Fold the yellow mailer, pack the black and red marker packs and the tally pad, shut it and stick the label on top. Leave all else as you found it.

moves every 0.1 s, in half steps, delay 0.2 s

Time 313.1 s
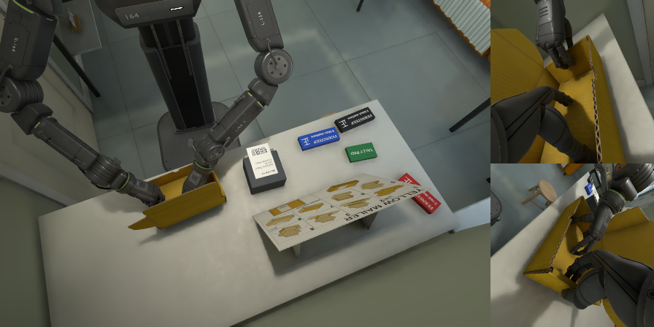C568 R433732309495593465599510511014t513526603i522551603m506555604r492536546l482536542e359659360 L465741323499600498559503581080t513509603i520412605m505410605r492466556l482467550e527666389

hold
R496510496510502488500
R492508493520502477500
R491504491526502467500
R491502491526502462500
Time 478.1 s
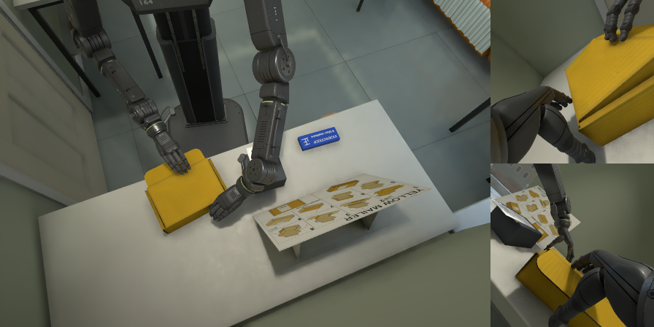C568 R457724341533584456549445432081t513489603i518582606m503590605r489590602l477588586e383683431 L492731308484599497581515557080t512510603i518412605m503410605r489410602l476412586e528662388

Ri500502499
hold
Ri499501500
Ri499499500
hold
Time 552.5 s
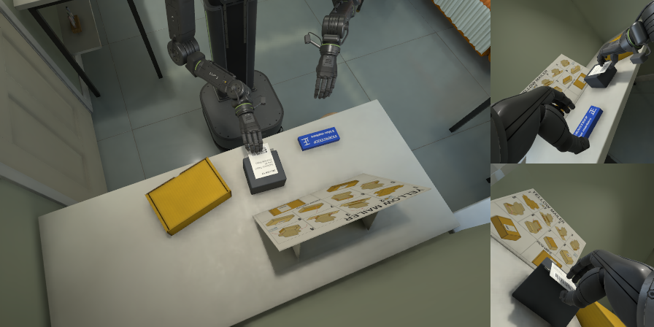C568 R519724354519571432519429432020t513524604i517557605m503557605r490557602l477558592e450714451 L570709403495594466516535592053t513494604i517428606m503428605r489428602l477426591e604700505

R498498501t500500501i500497501m500496500
Rt500501501i500496501m500495500r500496500l500496500
Rt500498501i500499500m500499500
Rt500507498i500495498m500498499
Rt500501500i500499500m500498500
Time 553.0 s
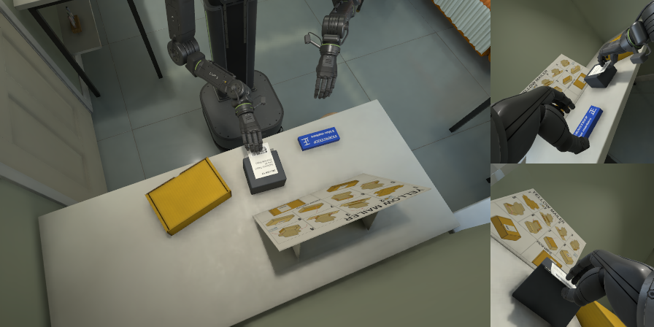C568 R519724354519571432519429432012t513527605i517552606m504553605r490552602l477553592e450714451 L570709403495594466516535592053t513494604i517428606m503428605r489428602l477426591e604700505

Rt500501500i500498500r500498500l500497500
Rt500502501i500497501m500496501r500495500l500495500
R498496501i500495500m500495500l500495500
Rt500504500i500494500m500494500r500495500l500495500
Rt500505500i500499500m500494500r500495500l500495500
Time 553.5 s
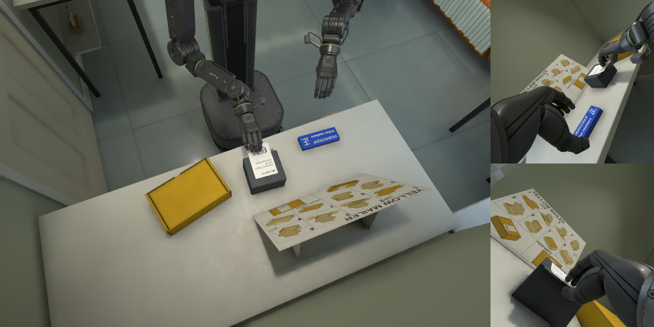C568 R519724354519571432519429432007t513530604i517549606m504550606r490549602l477550592e450714451 L570709403495594466516535592053t513494604i517428606m503428605r489428602l477426591e604700505

Ri500497499m500498499r500495500l500495500
Rt501509497i500494498m500497498r500495500l500496500
R500502500t502516493i500491496m500495496r500498499
Rt502520491i499489496r501496498
Rt502517492m500495497r501495498
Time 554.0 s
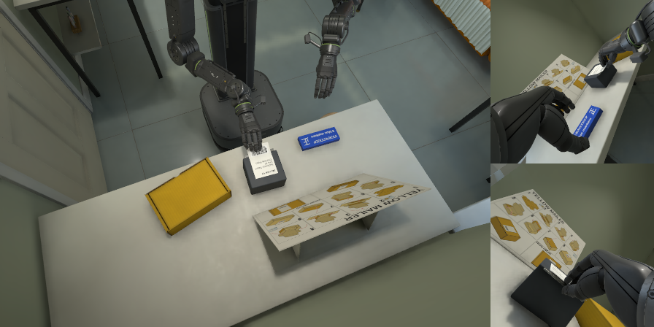C568 R519723355519571432519429432001t513532605i518546606m503546606r489544603l476542592e450714451 L570709403495594466516535592053t513494604i517428606m503428605r489428602l477426591e604700505

Rt502515494i499488495m501493497r501495498l500499500
Rt502514494
hold
Rt501515494i498489496m500494498
hold
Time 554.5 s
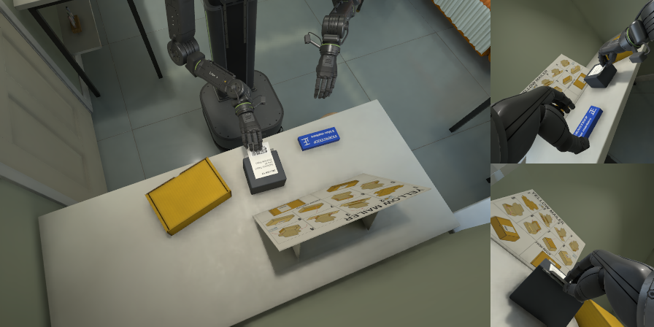C568 R519723354519570431519429433000t513535604i518545606m504546605r490544603l477541592e450714451 L570709403495594466516535592053t513494604i517428606m503428605r489428602l477426591e604700504

hold
R496496506
R496486511
R494470519
R493456526
R491440527i499489495m500496498r501495498e481496494
R492428524r500499500e482494487
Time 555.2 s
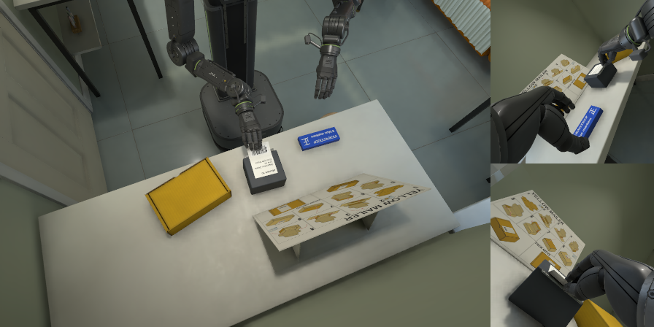C568 R518720356519571432519429432000t513536604i518544606m503544605r490542602l477541592e448714451 L570709402495594466516535592053t513494604i517428606m503428605r489428602l477426591e604700505

R492410524e486492480
R493402526e491492478
R495426521e495496482
R496460513e499498489
R497488504e500500496
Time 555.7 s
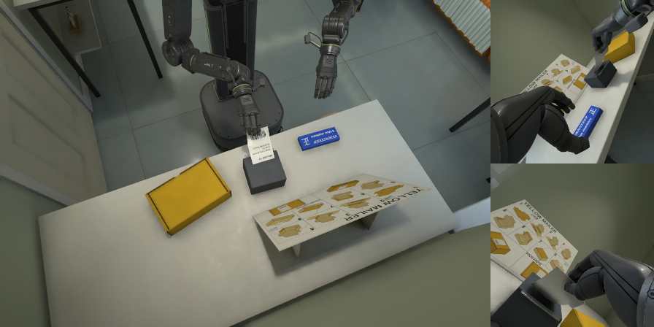C568 R517704361519571432519429432000t513537603i517544606m503545605r490540602l477541592e445713449 L570709402495594466516535592053t513494604i517428606m503428605r489428602l477426591e604700505

Re501500497
hold
B501499500
B504494500
B511484500
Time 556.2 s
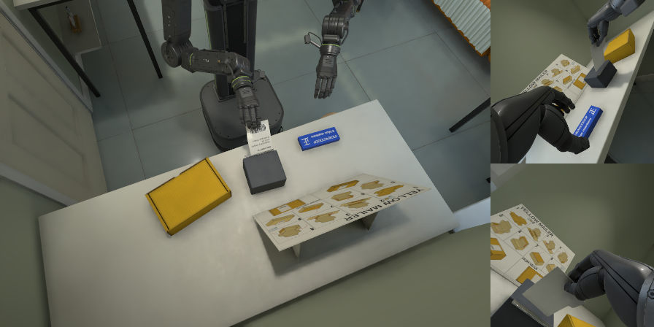C568 R517699362519571432519429432000t513537603i517544606m503545605r490540602l477541592e445713447 L570709403495594466516535592053t513494604i517428606m503428605r489428602l477426591e604700505

Rt502512495m501495497r500499500 B519472501
B526461501
B531453501
B535449500
B536448501
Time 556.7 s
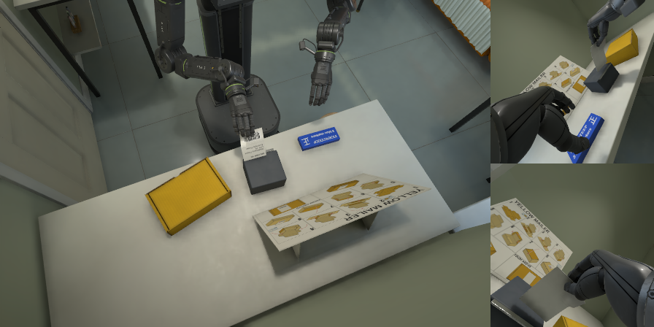C568 R508699350519571432519429432000t513536603i517544606m504544605r490539602l477541592e434712432 L561709390495594465516535592053t513494604i517428606m503428605r489428602l477426591e593700489

B534450501
B530455501
B525463500
B518472500
B511484500
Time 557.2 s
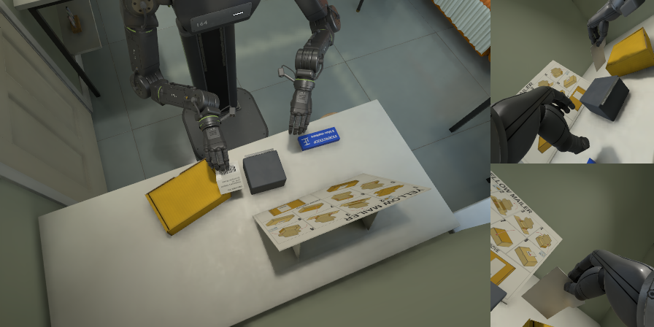C568 R491700323519571432519430432000t513536603i517544606m504544605r490539602l477541592e418713407 L543709364495594466516535592053t513494604i517428606m503428605r489428602l477426591e576700465

hold
hold
hold
hold
hold
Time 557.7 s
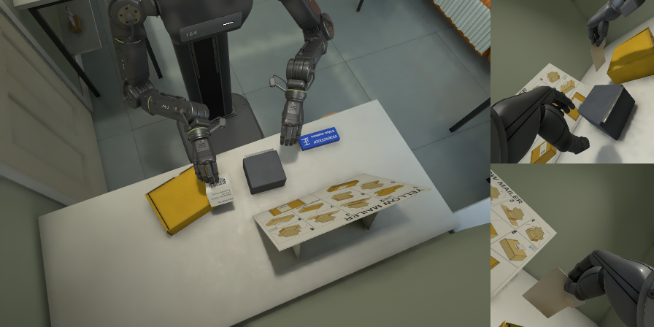C568 R487699319519571432520429432000t513536603i517544606m504544605r490539602l477541592e415713403 L540709359495594465516535592053t513494604i517428606m503428605r489428602l477426591e574700461

hold
hold
hold
hold
hold
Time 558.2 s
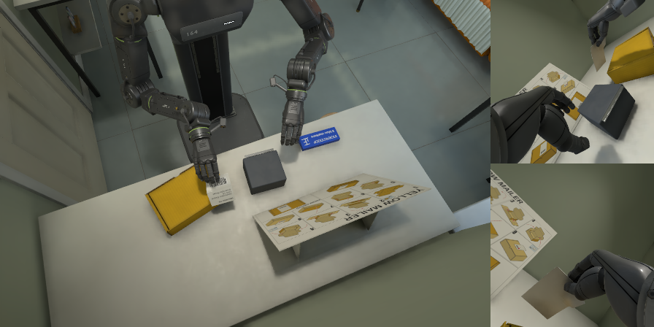C568 R487700318519571432520429432000t513536603i517544606m504544605r490539602l477541592e415713403 L540709359495594466516535592053t513494604i517428606m503428605r489428602l477426591e574700461

R468502503494490496500
R437504503486478494500
R415506505479470490500
R410506503478468488500
R413510497481466489500
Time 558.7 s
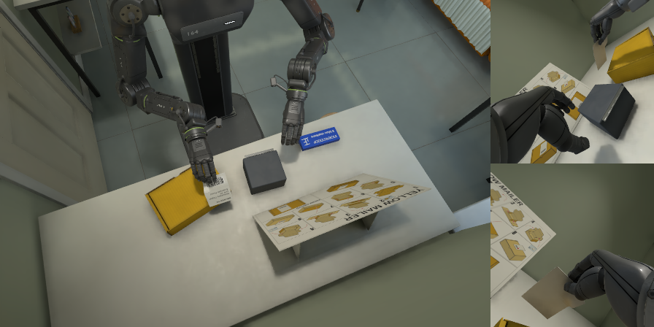C568 R483700318523568431522427435000t513536603i517544606m504544605r490539602l477541592e408711404 L540709359495594466516535592053t513494604i517428606m503428605r489428602l477426591e574700461

R413512488482468491500
R410514483485474492500
R410516481488482495500
R436510488
R466504495
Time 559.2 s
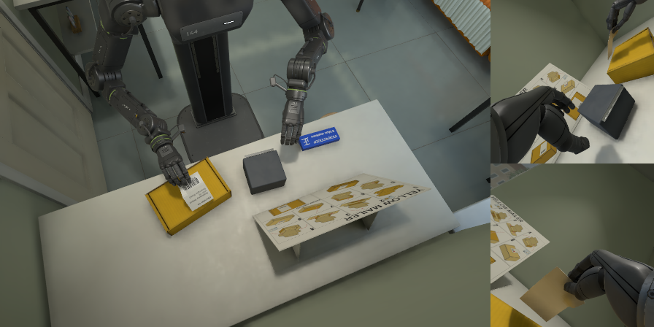C568 R462702316546555430530416454000t513536603i517544606m504544605r490539602l477541592e385702414 L540709359495594466516535592053t513494604i517428606m503428605r489428602l477426591e574700461

R491500500497500499500
Rt501511496i499488495r500499500
hold
hold
hold
